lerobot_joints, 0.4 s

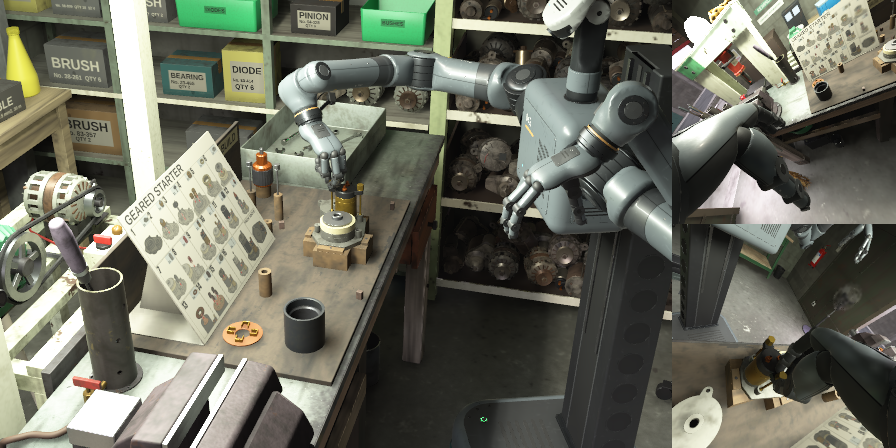R joints 66 62 -50 90 124 -92 -75, 545 -176 963, -2 3 -100, -48 88 4, 9, tips 16 35 124, 25 60 125, 6 61 124, -13 40 67. L joints -40 65 101 139 114 -107 23, 249 423 1176, 0 1 -100, -100 0 0, 96, tips 17 13 122, 29 -106 123, 6 -107 125, -18 -107 121. Torso joints 590. Base. Camera 677 1584 1848, -7 -87 -49, -100 8 -1
{"right_j1.pos": 65.8, "right_j2.pos": 62.4, "right_j3.pos": -50.3, "right_j4.pos": 89.5, "right_j5.pos": 124.5, "right_j6.pos": -91.6, "right_j7.pos": -75.3, "right_grip.pos": 10, "right_thumb_x.pos": 16.5, "right_thumb_y.pos": 34.9, "right_thumb_z.pos": 123.7, "right_index_x.pos": 24.7, "right_index_y.pos": 60.3, "right_index_z.pos": 125.0, "right_middle_x.pos": 5.6, "right_middle_y.pos": 61.2, "right_middle_z.pos": 124.3, "right_ring_x.pos": -13.1, "right_ring_y.pos": 40.3, "right_ring_z.pos": 66.6, "left_j1.pos": -39.8, "left_j2.pos": 65.4, "left_j3.pos": 100.6, "left_j4.pos": 139.3, "left_j5.pos": 113.7, "left_j6.pos": -106.6, "left_j7.pos": 23.0, "left_grip.pos": 100, "left_thumb_x.pos": 16.9, "left_thumb_y.pos": 12.7, "left_thumb_z.pos": 122.0, "left_index_x.pos": 29.1, "left_index_y.pos": -106.0, "left_index_z.pos": 123.5, "left_middle_x.pos": 5.6, "left_middle_y.pos": -106.9, "left_middle_z.pos": 124.6, "left_ring_x.pos": -18.0, "left_ring_y.pos": -107.0, "left_ring_z.pos": 121.0, "t1.pos": 589.9, "forward.pos": 0.0, "left.pos": 0.0, "turn_left.pos": 0.0}

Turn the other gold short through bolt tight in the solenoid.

{"right_j1.pos": 59.7, "right_j2.pos": 81.3, "right_j3.pos": -52.5, "right_j4.pos": 114.5, "right_j5.pos": 112.5, "right_j6.pos": -56.0, "right_j7.pos": -29.8, "right_grip.pos": 0, "right_thumb_x.pos": 17.6, "right_thumb_y.pos": 46.5, "right_thumb_z.pos": 119.2, "right_index_x.pos": 23.7, "right_index_y.pos": 52.3, "right_index_z.pos": 122.0, "right_middle_x.pos": 5.6, "right_middle_y.pos": 54.2, "right_middle_z.pos": 122.0, "right_ring_x.pos": -13.2, "right_ring_y.pos": 40.3, "right_ring_z.pos": 62.0, "left_j1.pos": -39.8, "left_j2.pos": 65.5, "left_j3.pos": 100.6, "left_j4.pos": 139.3, "left_j5.pos": 113.7, "left_j6.pos": -106.5, "left_j7.pos": 23.0, "left_grip.pos": 100, "left_thumb_x.pos": 16.9, "left_thumb_y.pos": 12.7, "left_thumb_z.pos": 122.0, "left_index_x.pos": 29.1, "left_index_y.pos": -106.0, "left_index_z.pos": 123.5, "left_middle_x.pos": 5.6, "left_middle_y.pos": -106.9, "left_middle_z.pos": 124.6, "left_ring_x.pos": -18.0, "left_ring_y.pos": -107.0, "left_ring_z.pos": 121.0, "t1.pos": 589.3, "forward.pos": 0.1, "left.pos": 0.0, "turn_left.pos": 0.0}
